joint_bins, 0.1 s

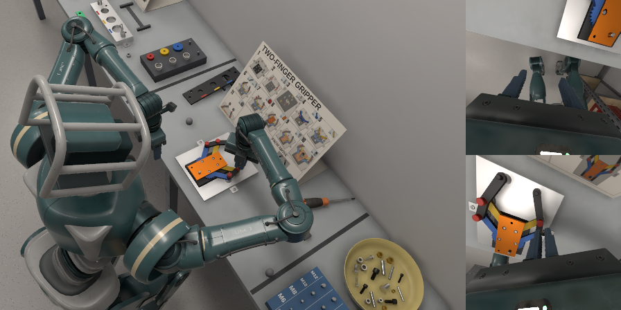R joints 102 39 -98 103 -81 88 -136, 449 -149 887, -1 -1 -100, 34 -94 0, 8. L joints 109 33 -95 132 -74 83 -98, 286 84 906, 0 0 -100, -26 -97 0, 65. Torso joints 280. Base. Camera -166 -463 1995, 47 27 -84, 65 -75 13

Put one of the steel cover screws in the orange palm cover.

127 115 129 122 128 128 126 0 128 128 128 128 128 128 128 151 128 128 128 128
